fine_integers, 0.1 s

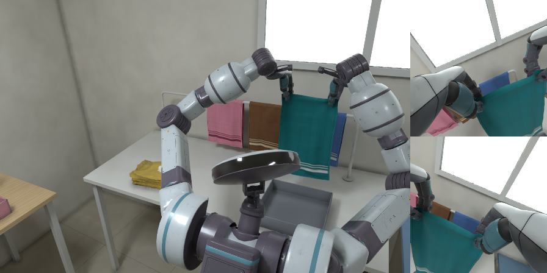R 803 -121 1337, 21 21 -95, 98 -1 21, 0, tips 21 49 153, 30 66 154, 6 65 154. L 804 66 1337, 20 -21 -96, -98 0 -21, 0, tips 22 -48 153, 30 -66 154, 6 -61 155. Base. Camera -554 -250 1816, 78 43 -44, 46 -88 -4
80259,-12067,133685,-21814,-22073,-4724,0,2130,4899,15260,2999,6640,15442,589,6518,15416,80400,6554,133684,-21681,22251,-4591,0,2190,-4757,15267,2967,-6642,15397,623,-6147,15478,0,0,0

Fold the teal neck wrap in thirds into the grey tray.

80254,-11980,133700,-21819,-22079,-4716,20,2266,5772,14969,2996,5977,15250,617,6346,15306,80396,6653,133686,-21684,22255,-4602,4,2270,-5691,14980,2942,-6127,15215,652,-5712,15274,0,-585,0
